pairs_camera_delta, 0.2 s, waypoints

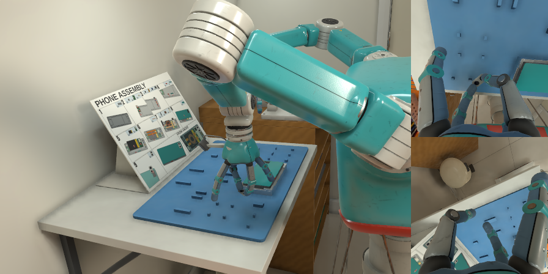R 189 -99 1286, 9 94 33, -9 34 -94, 22, tips 0 -18 123, 96 0 108, 0 18 123, -96 0 109. L 89 120 868, 9 94 33, -44 -26 86, 16, tips 0 14 123, 76 0 122, 0 -16 124, -80 0 120. Base. Camera 480, -9 -94 -33

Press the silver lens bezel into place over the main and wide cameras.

R: position x=+0 y=+0 z=+1 thumb thumb_x=+0 thumb_y=+0 thumb_z=+0 index index_x=+0 index_y=+0 index_z=+0 middle middle_x=+0 middle_y=-1 middle_z=+0 ring ring_x=+0 ring_y=+0 ring_z=+0 | L: position x=+17 y=-23 z=+39 rotation rx=-0.7 ry=-7.6 rz=-2.7 grip=-15 thumb thumb_x=+0 thumb_y=-7 thumb_z=-4 index index_x=+0 index_y=+0 index_z=+0 middle middle_x=+0 middle_y=+11 middle_z=-5 ring ring_x=+1 ring_y=+0 ring_z=+1 | base forward=+0 left=+0 turn_left=+0.0
